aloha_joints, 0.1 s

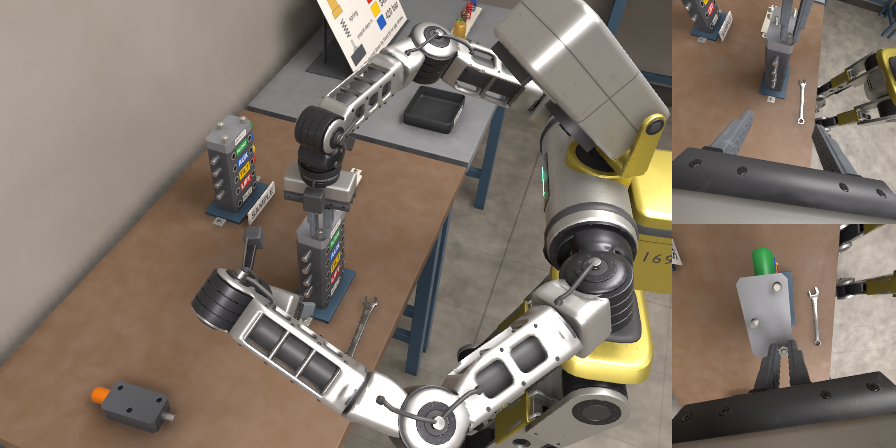R joints 110 -3 -101 65 -67 88 160, 467 65 1065, 0 0 -100, -100 9 0, 12. L joints 72 47 -46 72 -69 106 -72, 489 244 1081, -14 -65 -75, -98 22 0, 79. Torso joints 424. Base. Camera 289 853 1856, 14 -71 -69, -98 -19 0
[1.262, 0.823, -0.807, 1.254, -1.202, 1.851, -1.251, 0.72, 1.926, -0.047, -1.771, 1.138, -1.164, 1.532, 2.799, 0.11, 0.424, 0.000, 0.000, 0.000]

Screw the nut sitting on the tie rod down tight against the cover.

[1.262, 0.823, -0.807, 1.254, -1.202, 1.850, -1.250, 0.72, 1.927, -0.044, -1.771, 1.144, -1.163, 1.531, 2.801, 0.22, 0.424, 0.000, 0.000, 0.000]
